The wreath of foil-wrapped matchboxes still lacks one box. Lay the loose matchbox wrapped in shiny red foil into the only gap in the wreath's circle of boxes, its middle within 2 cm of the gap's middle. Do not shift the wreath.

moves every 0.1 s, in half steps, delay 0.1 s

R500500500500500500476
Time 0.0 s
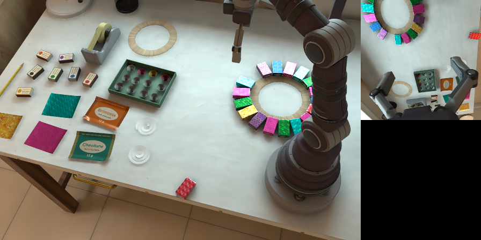C558 R522642386500600500471500404092e549605348

R493504491500502500500
R485512478500504500500
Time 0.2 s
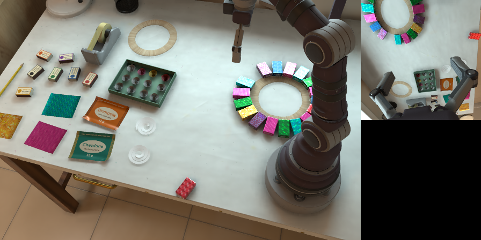C558 R522642386500600500471500404092e549605348

R470526455500506500500
R457540435500510500500
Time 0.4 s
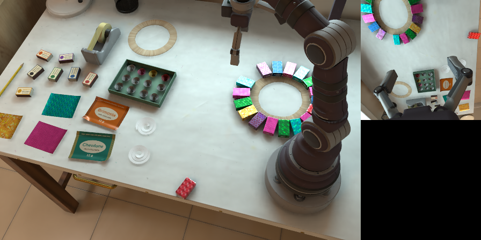C558 R520643384500600500470500405081e549605347

R445556415500512500500
R437570402500516500500
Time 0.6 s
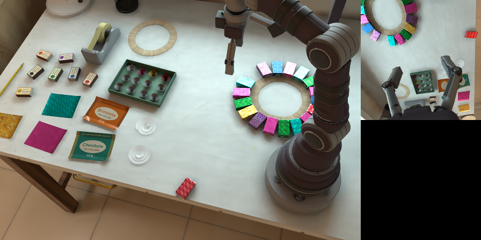C558 R518646380500600500468500405069e549605345

R430580393500516500500
R429588391498518500500
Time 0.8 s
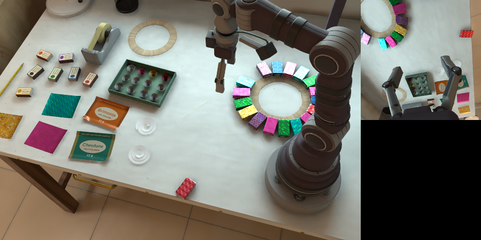C558 R511653371500600501463501407068e550604342

R430594393498518502500
R432600395498518502500
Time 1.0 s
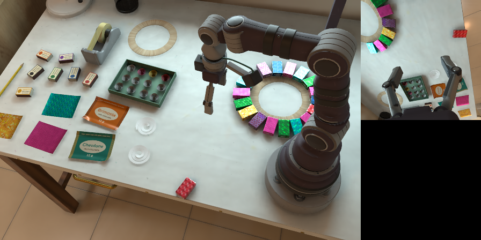C558 R506660362501600501459501409068e548604342

R434604398498518502500
R436610400498518502500
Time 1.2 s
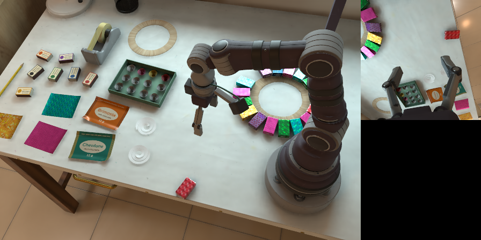C558 R501666356501600501455501411068e545605342

R440612409500518502500
R447612418500516502500
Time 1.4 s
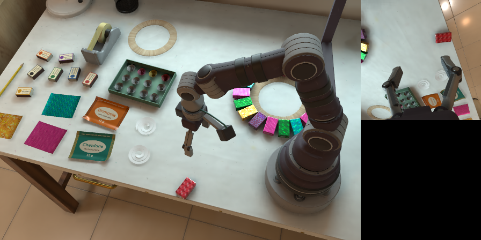C558 R495677347501600500450501414068e539607343

R457608433500516502500
R467600447498514502500
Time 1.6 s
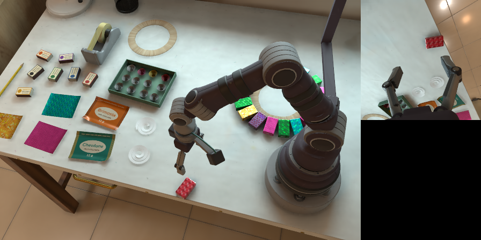C558 R491683342501600501447501415068e531611343

R475588462498512502500
R484576473498510502500
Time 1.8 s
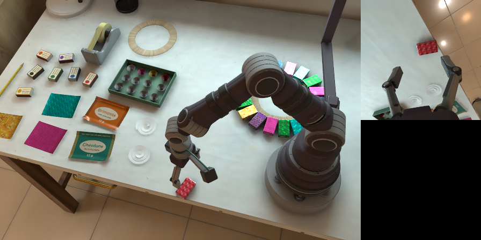C558 R488694336501600500443501418068e525616343

R490560484
R495544491
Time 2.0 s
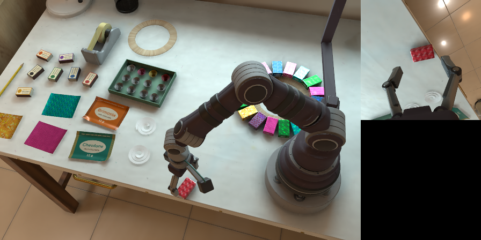C558 R487700334501600500440500420068e521620342

R497528495500502502500
hold
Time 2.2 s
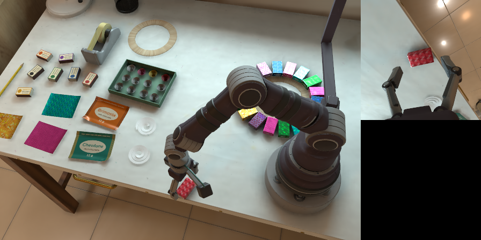C558 R486703333500600500440500420068e519622342

R500506500500502500500
hold
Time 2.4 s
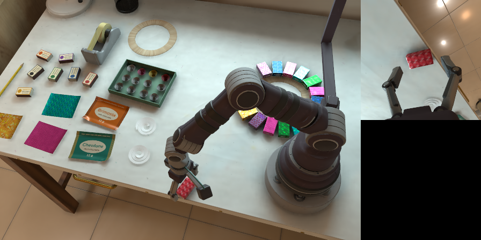C558 R486704333500600500439500420068e518623342

hold
hold
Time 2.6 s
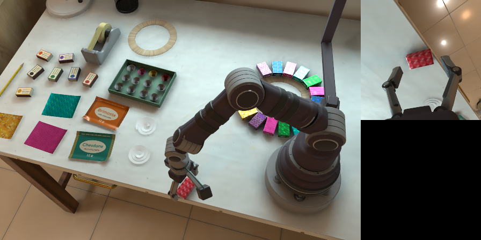C558 R486704333500600500439500421068e518623342

R500508502
R500518502
R500528502
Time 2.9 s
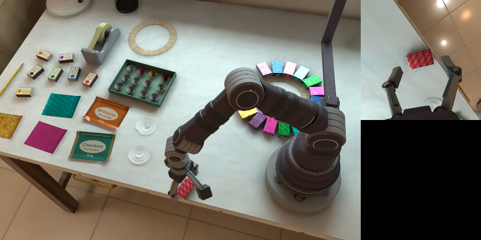C558 R486705333500600500439500421068e518624342

R500530502
R500526502
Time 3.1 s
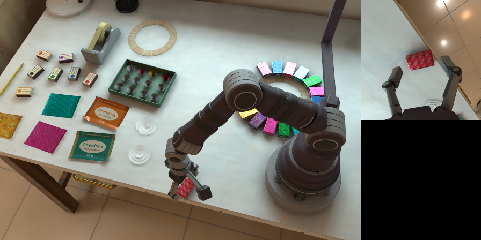C558 R486707334500600500439500421068e517625342

R500518500
R500510500
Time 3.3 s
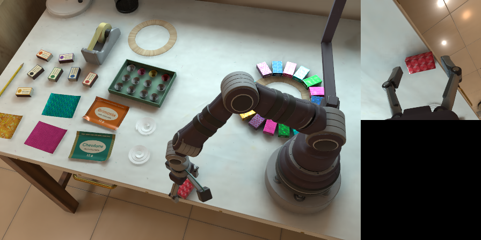C558 R486709334500600500439500421068e516626342

hold
hold
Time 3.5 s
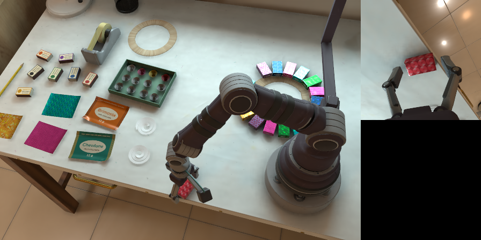C558 R486710334500600500439500421068e515627342

hold
R500500500500500500473
hold
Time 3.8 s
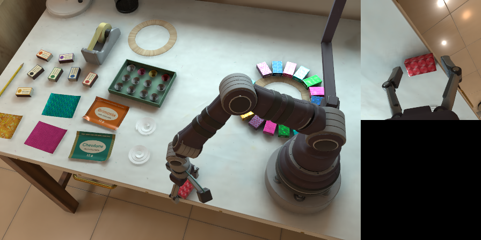C558 R486710334500600500439500421068e515627342

hold
hold
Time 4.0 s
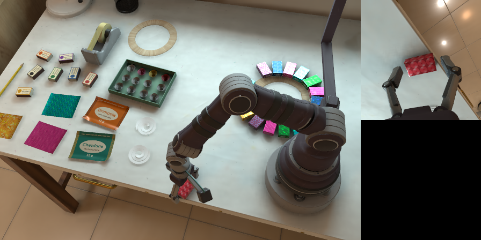C558 R486710334500600500439500421065e515627342

hold
hold
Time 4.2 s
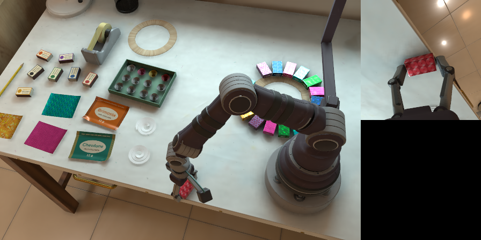C558 R486710334500600500439500421050e515627342

hold
hold
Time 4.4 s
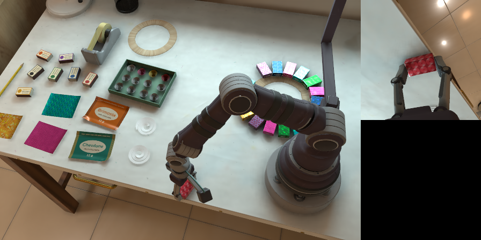C558 R486710334500600500439500421047e515627342

R500498500500500500493
R503482505500498500504
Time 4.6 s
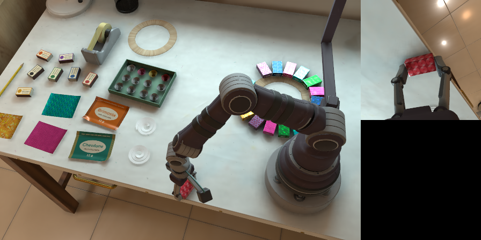C558 R486710334500600500439500421046e515627342

R508462513500496500500
R519444537500484500500
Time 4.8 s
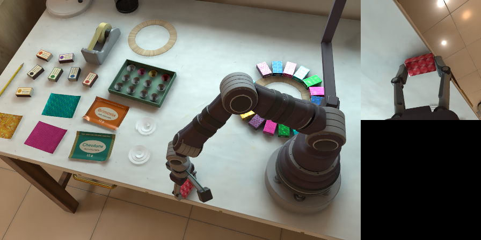C558 R486709334500600500439500420046e516627342

R534434561500472500500
R549436592500458500500
